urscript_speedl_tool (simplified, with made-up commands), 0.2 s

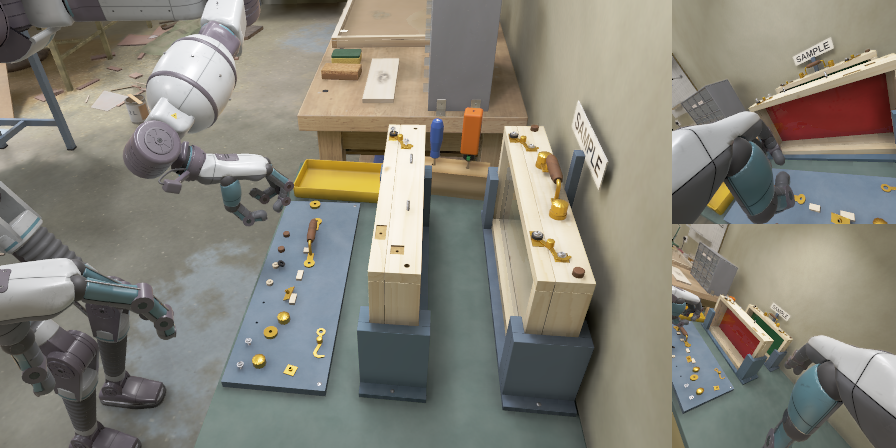R -281 436 361, 27 96 11, 90 -29 33, 119, tips 21 -14 152, 30 130 154, 6 130 155. L -165 611 819, 34 94 -2, -86 30 -42, 3, tips 24 -41 134, 27 -76 136, 9 -54 93. Base. Camera 783, -4 62 79, 100 6 0

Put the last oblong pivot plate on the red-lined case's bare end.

right: speedl(in_tool([0.000, 0.000, 0.000, 0.00, 0.00, 0.00]), a=5)
right: rq_move(0)
right: set_thumb([0.000, 0.000, 0.000])
right: set_index([0.000, 0.000, 0.000])
right: set_middle([0.000, 0.000, 0.000])
left: speedl(in_tool([0.035, 0.111, 0.184, 0.08, 0.37, -0.36]), a=5)
left: rq_move(248)
left: set_thumb([0.000, 0.000, 0.000])
left: set_index([0.000, 0.000, 0.000])
left: set_middle([0.000, 0.000, 0.000])
set_base([0.000, 0.000, 0.00])
